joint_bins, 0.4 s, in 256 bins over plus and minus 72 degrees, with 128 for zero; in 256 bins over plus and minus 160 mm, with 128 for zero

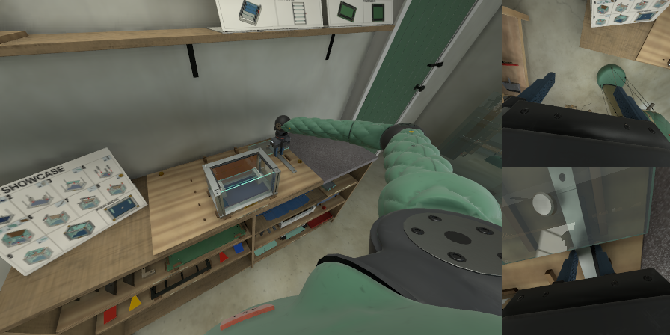R joints 65 64 -80 86 -100 76 23, 786 -562 878, 0 0 -100, -1 -100 0, 32. L joints 24 112 -2 113 118 -102 21, 496 601 1435, 0 0 -100, 0 -100 0, 110. Torso joints 775. Base. Head -27 43. Camera 133 -37 1539, 64 -33 -69, -45 -89 0

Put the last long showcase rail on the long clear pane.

127 130 128 131 128 128 129 0 128 128 128 128 128 128 128 255 128 128 128 128 128 128
